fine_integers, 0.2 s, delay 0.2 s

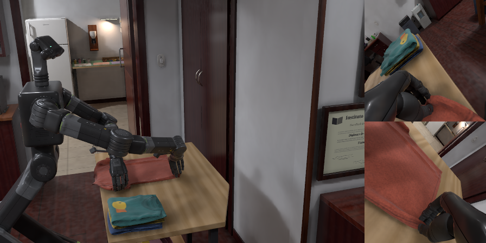R 587 -115 17, 14 1 -99, -2 100 1, 1, tips 15 38 125, 21 55 126, 4 53 126, -13 55 122, -28 57 109. L 286 -179 18, 0 0 -100, -2 100 0, 6, tips 14 -34 125, 21 -55 126, 4 -53 126, -13 -55 122, -28 -55 110. Base. Camera 206 -1824 834, 23 93 -30, 97 -25 -3
58724,-11517,1676,-362,29982,145,95,1488,3811,12457,2061,5490,12608,444,5323,12570,-1267,5497,12181,-2808,5742,10908,28610,-17940,1753,-375,31373,45,554,1445,-3350,12512,2099,-5490,12553,380,-5319,12572,-1258,-5532,12192,-2772,-5536,10952,0,0,0

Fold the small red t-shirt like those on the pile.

58748,-11404,1432,-373,29991,72,0,1483,4426,12481,2079,4841,12524,436,4895,12557,-1273,4687,12179,-2795,4921,10914,28647,-17673,1369,-385,31405,35,0,1554,-4018,12215,2109,-4738,12411,375,-4658,12397,-1260,-4743,12196,-2772,-4936,10952,-7,-11,-3
